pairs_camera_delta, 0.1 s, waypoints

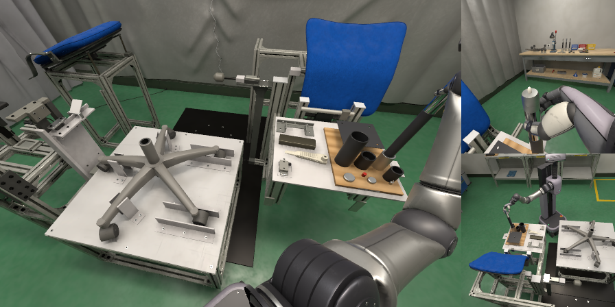R 566 -156 485, 15 -17 97, 98 14 -13, 22, tips 12 21 104, 17 54 105, 3 55 105, -11 50 102. Base. Head -35 48. Camera 581, 0 -67 -74

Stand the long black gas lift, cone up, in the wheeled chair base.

position x=+0 y=+0 z=-1 rotation rx=+0.2 ry=-0.4 rz=-0.4 grip=-15 thumb thumb_x=+3 thumb_y=+21 thumb_z=-7 index index_x=-1 index_y=-12 index_z=-4 middle middle_x=+0 middle_y=-6 middle_z=-2 ring ring_x=+1 ring_y=-3 ring_z=-1 | base forward=+0 left=+1 turn_left=+0.0 | head pan=+0.2 tilt=+0.0
